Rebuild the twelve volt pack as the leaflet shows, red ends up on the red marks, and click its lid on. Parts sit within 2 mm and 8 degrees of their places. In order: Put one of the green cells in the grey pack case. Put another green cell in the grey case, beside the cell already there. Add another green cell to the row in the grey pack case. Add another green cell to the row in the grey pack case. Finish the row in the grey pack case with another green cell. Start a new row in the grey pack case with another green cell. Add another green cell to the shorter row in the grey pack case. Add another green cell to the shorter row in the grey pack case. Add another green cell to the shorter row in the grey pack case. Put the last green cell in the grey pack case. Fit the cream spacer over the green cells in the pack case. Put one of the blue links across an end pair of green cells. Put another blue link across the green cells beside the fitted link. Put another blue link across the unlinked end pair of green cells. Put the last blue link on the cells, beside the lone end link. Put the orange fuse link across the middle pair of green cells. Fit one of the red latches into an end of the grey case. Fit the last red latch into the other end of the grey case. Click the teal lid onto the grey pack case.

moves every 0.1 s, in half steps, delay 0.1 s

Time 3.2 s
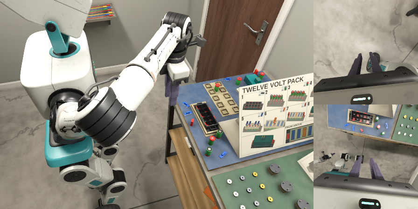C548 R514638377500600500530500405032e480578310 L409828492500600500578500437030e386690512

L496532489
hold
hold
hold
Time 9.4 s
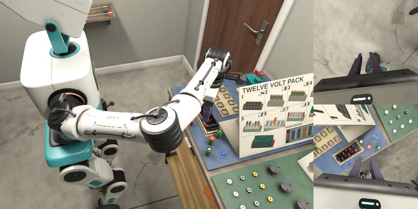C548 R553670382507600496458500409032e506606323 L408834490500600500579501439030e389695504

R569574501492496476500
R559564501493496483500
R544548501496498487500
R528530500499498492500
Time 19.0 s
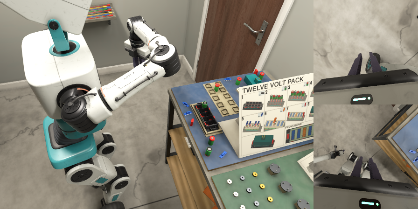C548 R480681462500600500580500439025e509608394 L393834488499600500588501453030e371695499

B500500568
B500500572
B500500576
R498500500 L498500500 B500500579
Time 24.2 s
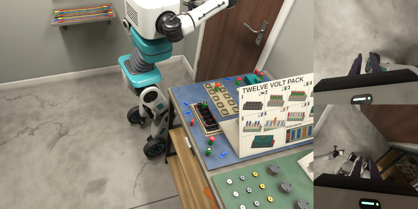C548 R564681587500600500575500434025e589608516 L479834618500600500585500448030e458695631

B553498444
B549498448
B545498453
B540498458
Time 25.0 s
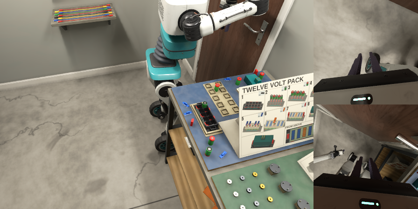C548 R614681573500600500554500416025e619608498 L542834628500600500567500426030e525695646

B513500486
R498500502 L498500500 B507500492
B502500496
B500500492
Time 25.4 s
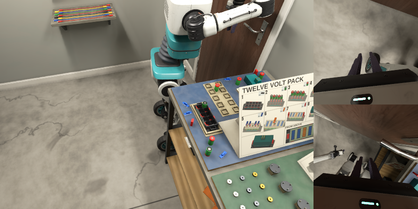C548 R622681570501600500549500413025e622608495 L552834628500600500564500423030e536695646

B500500482
L502500500 B501500470
R502500498 B501500459
B500500450
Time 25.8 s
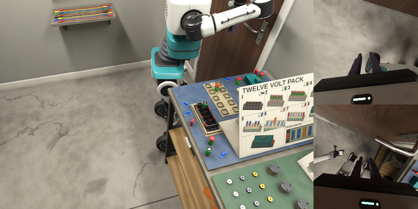C548 R623681565501600500545500411025e620608490 L556834627500600500560500420030e541695646

B500500442
B500500435
L502500498 B500500429
B500500425
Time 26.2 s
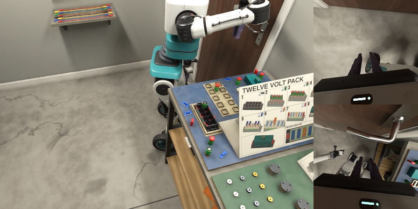C548 R625681549501600500529500404025e610608476 L570834621500600500545500411030e558695643

B500500422
B500500422
B500500423
B500500425
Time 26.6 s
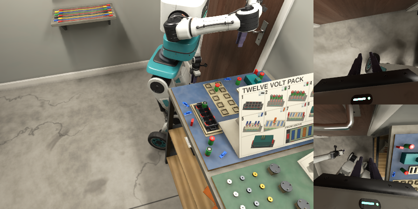C548 R624681527501600500506500400025e592608459 L587834610500600500523500403030e581695634

B500500429
B500500435
B500500442
L500500502 B500500451
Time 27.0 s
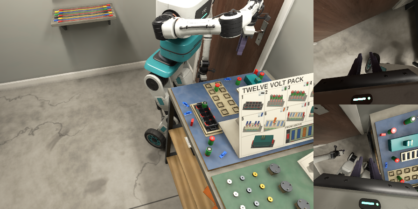C548 R619681507501600500484500401025e573608448 L600834596500600500501500400030e599695621

B500500460
B500500470
B500500480
hold
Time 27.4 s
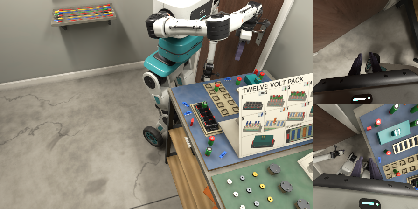C548 R613681497501600500472500404025e560608444 L607834587500600500489500401030e609695612

R502500502 L500500502
hold
hold
hold
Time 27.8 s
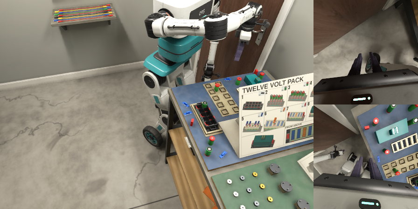C548 R613681496500600500471500404025e559608444 L607834586500600500487500401030e610695611

R518506491498492498500
R540510480499484494507
R561518471500470488500
R577522463499456482500
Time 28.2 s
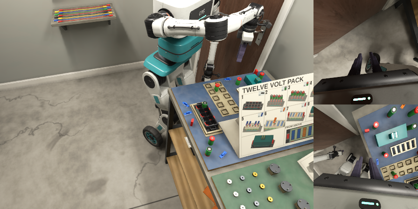C548 R617682494503600499476500403025e560609444 L607834586500600500487500401030e610695611

R585522459499448478500
R587522459500444476500e498528488
R585522463501446478500
R576520465503454480500
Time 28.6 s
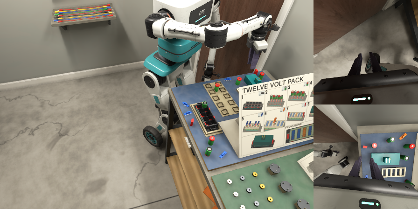C548 R635686485517599503513500401032e560616442 L607834586500600500487500401030e610695611

R559516475504468486500
R541510482503482492500
R521504493
hold
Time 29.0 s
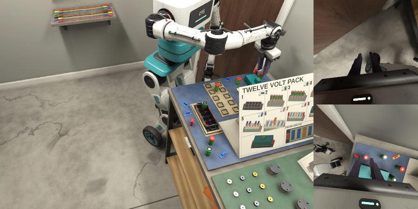C548 R647690479524596511538501408032e562623443 L607834586500600500487500401030e610695611

hold
R500500498
hold
R498500502500508498500
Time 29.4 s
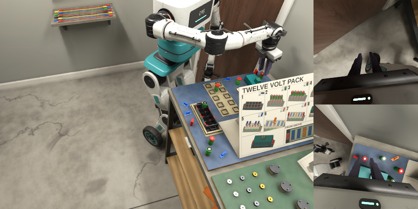C548 R648690479525596511538500408032e562623443 L607834586500600500487500401030e610695611

R495500503500516498495
R493500503500518500500
R495500503500514500500
R497500504500508500500
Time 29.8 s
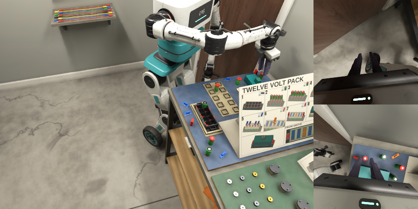C548 R647690479527596508530500405031e561623442 L607834586500600500487500401030e610695611

hold
hold
hold
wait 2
R500514500500500502500
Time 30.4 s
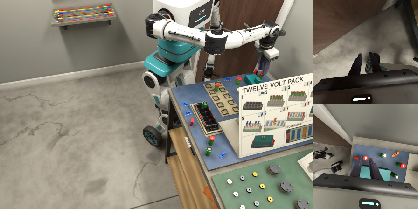C548 R647690480527596507526500404027e561622442 L607834586500600500487500401030e610695611

R500528500
R500532500e504510503
R500526500
R500514500
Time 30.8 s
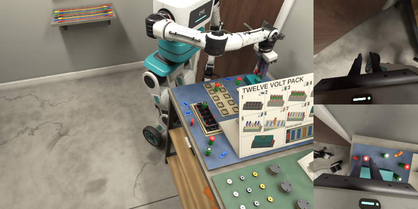C548 R647696480526596507526500404027e562624442 L607834586500600500487500401030e610695611

hold
hold
R500500500500500500473
hold
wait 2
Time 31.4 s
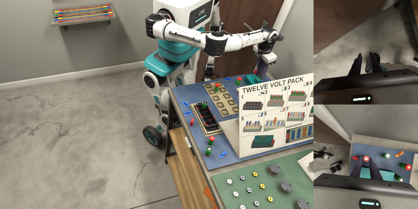C548 R647697480526596507526500404027e562625442 L607834586500600500487500401030e610695611

hold
hold
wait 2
R500480500
R500458500
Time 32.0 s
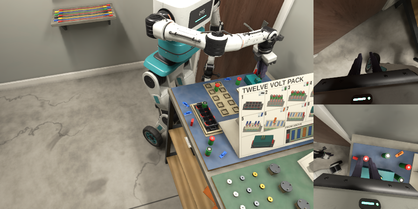C548 R647697480526596507526500404021e562625442 L607834586500600500487500401030e610695611

R498440498500498500500
R493434495500496500500
R468440475500490500500e468466469
R441452452500484500500e444472443
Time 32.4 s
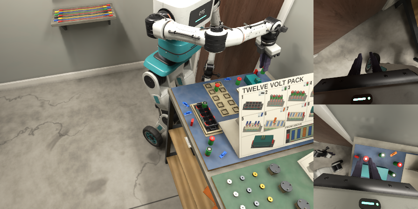C548 R646684479526596508529500404021e561620442 L607834586500600500487500401030e610695611

R421474435500478500500e426488428
R410492429502476502500e416504426
R406500427502472502500e412512432
R404502426500470502500e406514439
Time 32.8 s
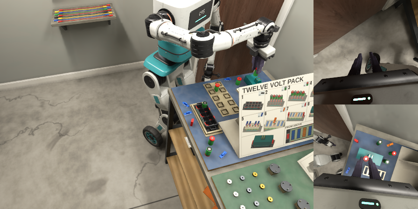C548 R628679465525596512544500410021e545617428 L607834586500600500487500401030e610695611

R404502426500468502500e405512449
R406502427500466502500
R406502429500466502500
R404502426500466502500
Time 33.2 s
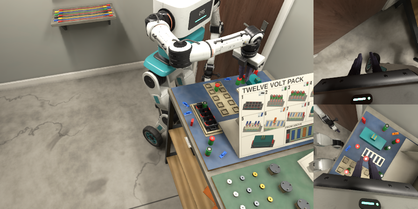C548 R608679449522596517564499423021e524619416 L607834586500600500487500401030e609695611

R404502426500466502500
R404502426500466502500e413512488
R406502427500468502500e414506495
R406500427500470500500e421508500
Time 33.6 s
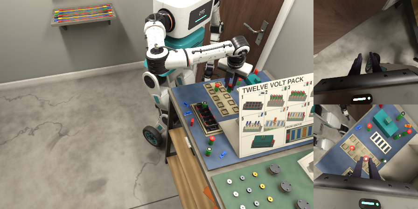C548 R586679434516596522581499442021e504623412 L607834586500600500487500401030e609695611

R407502425500474502500e424506504
R408504429500478502500
R426518442500482502500
R446534457500486502500
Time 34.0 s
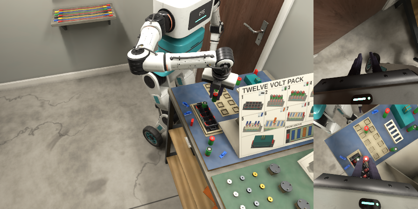C548 R566679419512596525591499458021e486625413 L607834586500600500487500401030e610695611

R473540476
R491536493
R500520500
hold
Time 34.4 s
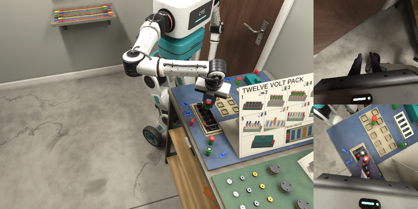C548 R561687415510596525593500462021e481628414 L607834586500600500487500401030e610695611

R500500500
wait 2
R500502500
R500504500500500498500
R500508500
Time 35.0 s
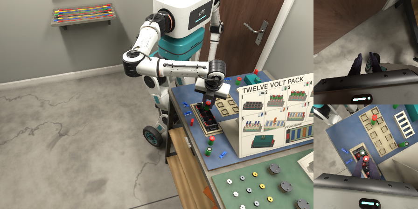C548 R561688415510596525592500462021e481628414 L607834586500600500487500401030e610695611

R500510500
R500510500
R500510500
R500510500
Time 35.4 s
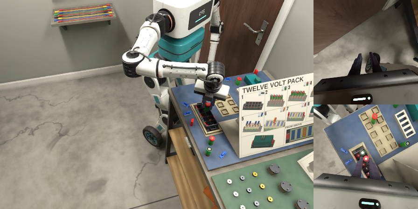C548 R561690415511596525592499462021e481629415 L607834586500600500487500401030e610695611

R500510500
R500510500
R500510500
R500510500
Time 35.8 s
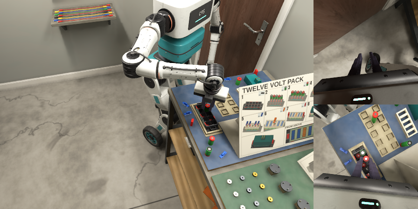C548 R561692415511596525592499462021e480630415 L607834586500600500487500401030e610695611

R500510500
R500510500
R500510500
hold
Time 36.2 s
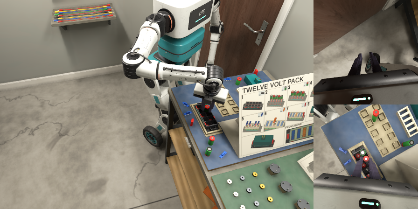C548 R561695415511596525592499462021e480630415 L607834586500600500487500401030e610695611

hold
R500502500500500500510
R500502500500500500504
hold
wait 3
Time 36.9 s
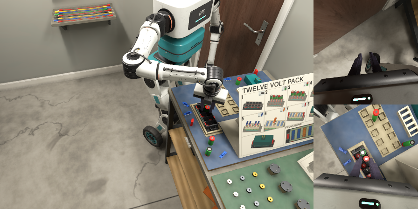C548 R561695415511596525592500462027e480631415 L607834586500600500487500401030e610695611

hold
hold
R500478498
R506458503
R529454523
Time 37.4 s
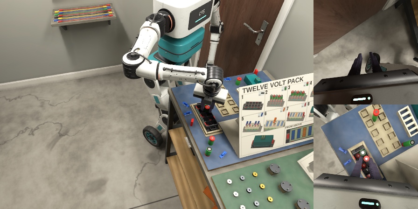C548 R561693414511596525592499462025e480630415 L607834586500600500487500401030e610695611

R554462545502500500507e548480491
R575478562
R588496570
R596504574500500500500
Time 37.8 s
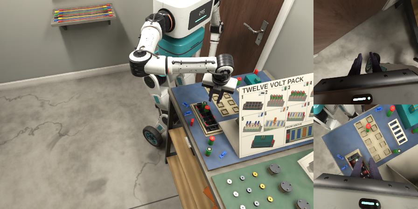C548 R572685423511596526592500462025e490627413 L607834586500600500487500401030e610695611

R598506570498498500500
R600506560492486501500e615486514
R600506546485472504500
R597504529477456505500
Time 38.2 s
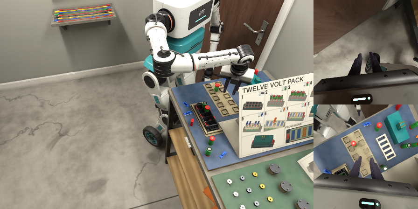C548 R593687437509597524594500466032e513626413 L607834586500600500487500401030e610695611

R593504516471446502500
R588504504468440499500
R586504495466438497500
R589502490465438492500e571484554
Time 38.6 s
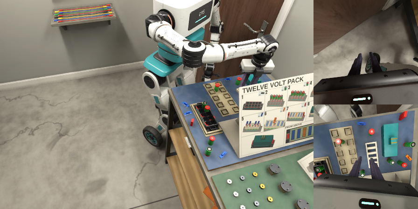C548 R614688441500600506600500504032e540623423 L607834586500600500487500401030e610696612

R593502490468438487500e557488547
R593502490472444485500e548492544
R586506493478454486500
R568508494483466489500
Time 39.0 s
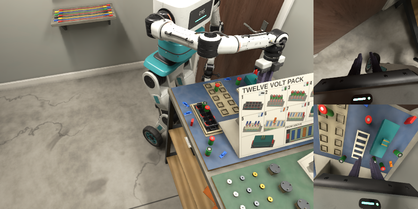C548 R633688440508598484589500547032e554620435 L607834586500600500487500401030e610695611

R545512495489480492500
R523508495495490495500
hold
R500500498500500498500
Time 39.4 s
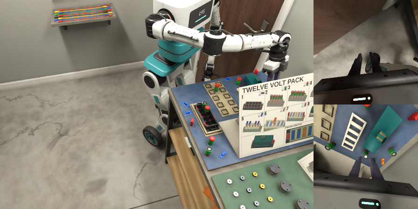C548 R644690439516596478579501561032e559622440 L607834586500600500487500401030e610695611

hold
R498504500
R496514501
R493526503500500498500
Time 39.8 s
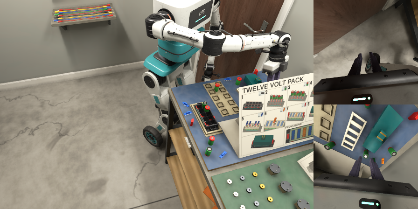C548 R644690439517596478579500561032e559622439 L607834586500600500487500401030e610695611

R494530501
R496528499
R500516500
hold
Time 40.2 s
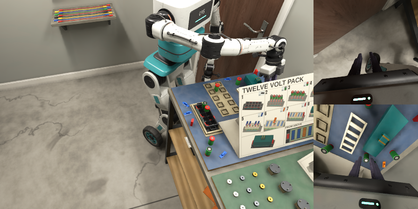C548 R643696439518596478579499561032e558625438 L607834586500600500487500401030e610695611

R500500502
R500500502500500500468
hold
hold
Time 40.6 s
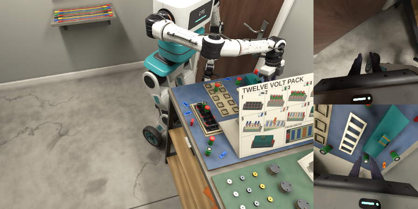C548 R643697439518596478579499561032e558625438 L607834586500600500487500401030e610695611

hold
hold
hold
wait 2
R500480500
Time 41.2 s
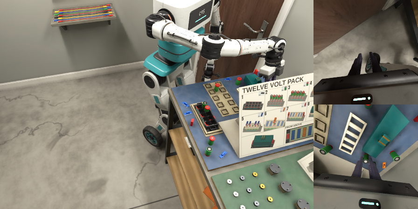C548 R643697439518596478579499561021e558625438 L607834586500600500487500401030e610695611

R500458500
R500440500
R492436497
R464444484500502500500e468462473
